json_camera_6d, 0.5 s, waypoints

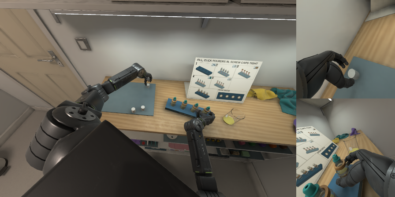R 374 90 647, 26 -39 88, 96 24 -18, 47, tips 13 10 105, 20 70 105, 5 69 105, -8 34 56, -18 33 50. L -1 -131 813, 0 62 78, -56 65 -51, 40, tips 12 -13 104, 20 -66 105, 5 -65 105, -8 -34 55, -18 -33 50. Base. Head 36 52. Camera 1474, 0 -61 -79
{"right": {"position": [0.374, 0.090, 0.647], "rotation": [0.138, -0.890, -0.435, 0.955, 0.236, -0.179], "gripper": 0.047, "thumb": [0.013, 0.010, 0.105], "index": [0.020, 0.070, 0.105], "middle": [0.005, 0.069, 0.105], "ring": [-0.008, 0.034, 0.056], "little": [-0.018, 0.033, 0.050]}, "left": {"position": [-0.001, -0.131, 0.813], "rotation": [0.830, 0.437, -0.347, -0.558, 0.651, -0.514], "gripper": 0.040, "thumb": [0.012, -0.013, 0.104], "index": [0.020, -0.066, 0.105], "middle": [0.005, -0.065, 0.105], "ring": [-0.008, -0.034, 0.055], "little": [-0.018, -0.033, 0.050]}, "base": [0.000, 0.000, 0.000], "head": [0.626, 0.910]}

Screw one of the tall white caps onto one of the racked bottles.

{"right": {"position": [0.375, 0.090, 0.649], "rotation": [0.139, -0.890, -0.434, 0.956, 0.236, -0.177], "gripper": 0.048, "thumb": [0.013, 0.009, 0.105], "index": [0.020, 0.070, 0.105], "middle": [0.005, 0.069, 0.105], "ring": [-0.008, 0.034, 0.056], "little": [-0.018, 0.033, 0.051]}, "left": {"position": [-0.001, -0.129, 0.817], "rotation": [0.833, 0.435, -0.341, -0.553, 0.656, -0.513], "gripper": 0.040, "thumb": [0.013, -0.014, 0.104], "index": [0.020, -0.066, 0.105], "middle": [0.005, -0.065, 0.105], "ring": [-0.008, -0.034, 0.055], "little": [-0.018, -0.033, 0.050]}, "base": [0.000, 0.000, 0.000], "head": [0.626, 0.910]}
